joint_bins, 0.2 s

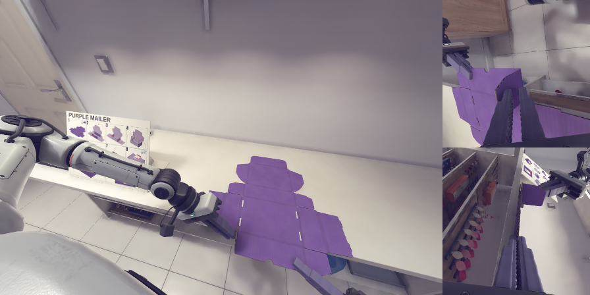R joints -7 38 -25 86 141 -58 -30, 369 -106 1, 30 95 0, 0 0 100, 3. L joints 86 66 -120 130 77 -26 74, 342 104 48, 15 -64 -75, -16 74 -66, 11. Torso joints 368. Base. Head 26 38. Camera 147 38 550, 71 35 -62, 44 -90 0

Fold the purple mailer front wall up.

128 128 128 128 128 128 128 1 128 93 140 123 101 98 181 22 128 128 128 128 128 128
